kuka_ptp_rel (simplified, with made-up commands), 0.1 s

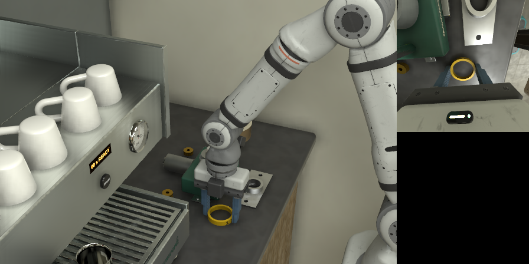R joints 4 17 130 0 33 86, 448 -30 12, 0 0 -100, -100 1 0, 58. Torso joints 502. Base. Camera 121 906 864, 32 -78 -54, -93 -37 0

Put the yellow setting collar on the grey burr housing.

PTP_REL {A1 0.00, A2 -1.87, A3 -0.39, A4 0.00, A5 2.20, A6 0.00}
GRIP(53.7)
